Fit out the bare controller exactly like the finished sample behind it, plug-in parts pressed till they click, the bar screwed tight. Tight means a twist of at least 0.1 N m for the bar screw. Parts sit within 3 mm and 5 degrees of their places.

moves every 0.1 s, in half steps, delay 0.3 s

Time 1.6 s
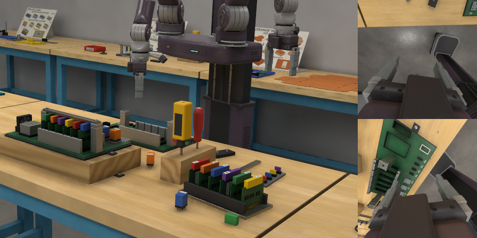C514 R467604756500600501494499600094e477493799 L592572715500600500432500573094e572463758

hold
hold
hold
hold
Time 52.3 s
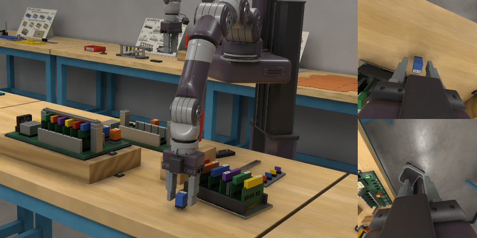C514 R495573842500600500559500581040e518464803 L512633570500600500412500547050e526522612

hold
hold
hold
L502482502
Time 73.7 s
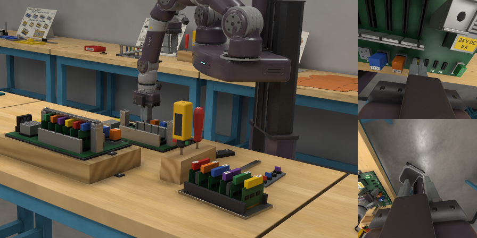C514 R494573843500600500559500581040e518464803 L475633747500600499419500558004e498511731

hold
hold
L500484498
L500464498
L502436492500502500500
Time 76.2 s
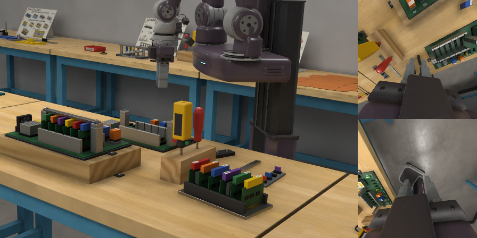C514 R495573843500600499559501581040e517464804 L494579668499600501478499597018e526460677

L588488422498532496500
L592492428498530496500
L598498432496530496500
L600502436496530496500
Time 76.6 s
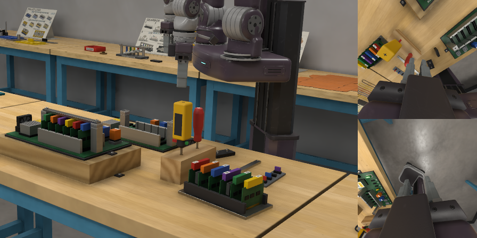C514 R495573843500600499559501581040e517464804 L510574649498600501501500600018e538457672

L604506442498530496500
L608512448498528496500
L608520452496526496500
L608532456498526496500
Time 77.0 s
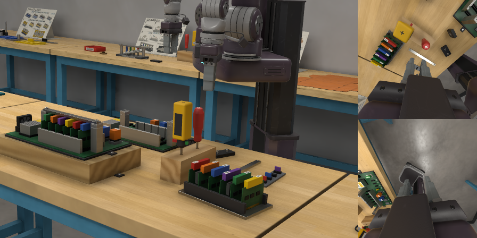C514 R495573843500600499559501581040e517464804 L530574635498600501524500597018e545456667

L604544462498526494500
L592564470498522494500
L574586476498516496500
L546604486
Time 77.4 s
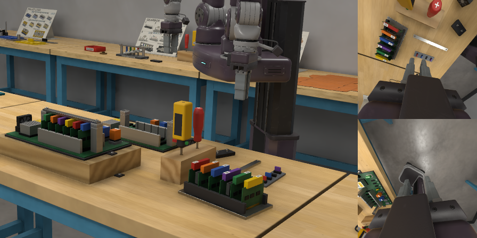C514 R495573843500600499559501581040e517464804 L553578625498600500543501590018e554459658

L520616494498504496500
L504612498
L498600500
Re500502500 L500572502e510566458
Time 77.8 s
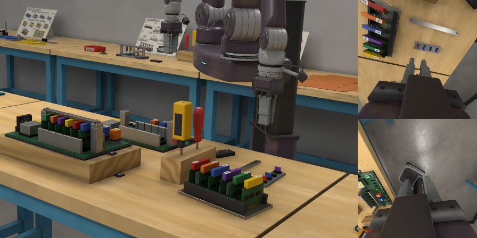C514 R495573843500600499559501581040e517464804 L568596620499600501553500585018e564472641

Re500502500 L500544502e508542470
L500520500
L500506502
hold
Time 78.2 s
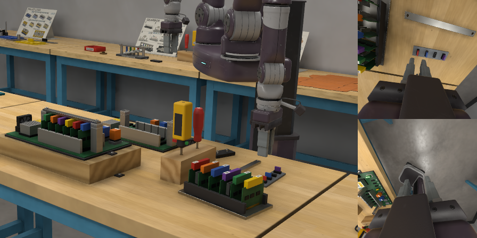C514 R495573842500600499559500581040e518464804 L569616620500600501554500584018e567490627

hold
hold
hold
L498500502
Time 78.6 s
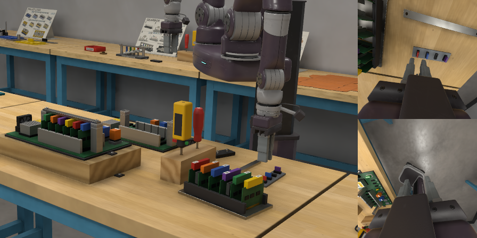C514 R495573842500600500559500581040e518464803 L569619620500600500554500584018e567492625

hold
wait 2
Re504508492 L500508500500500500504
L500516500
L500528500
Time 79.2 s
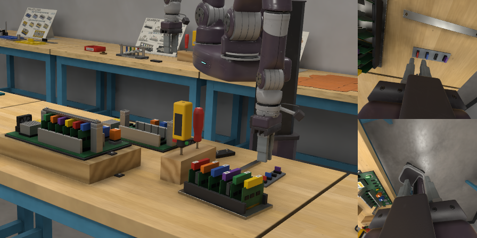C514 R495573842500600500559500581040e518464803 L569620620500600500554500584018e567493625

L500538500
L500544500
L500542498
L500532500
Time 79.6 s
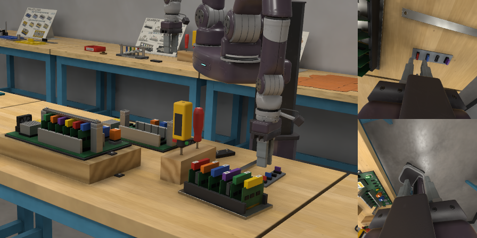C514 R495573843500600500559500581040e518465802 L569623620500600500554500584022e567496624

L500520500
hold
hold
hold
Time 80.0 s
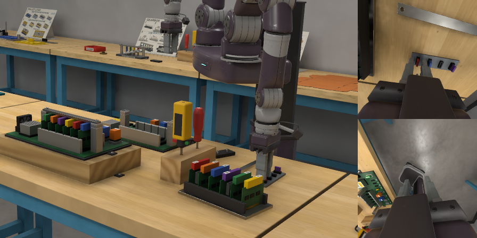C514 R495573842500600500559500581040e518465803 L569633620500600500554500584022e568505621

hold
L498500500500500500478
hold
hold
hold
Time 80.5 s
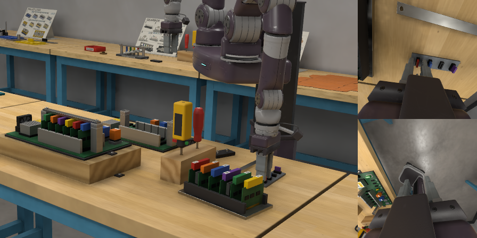C514 R495573842500600500559500581040e518465803 L569633620500600500554500584022e568506621

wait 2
L500482502
L500462502
L500434502
Re500502500 L498408500e494412528
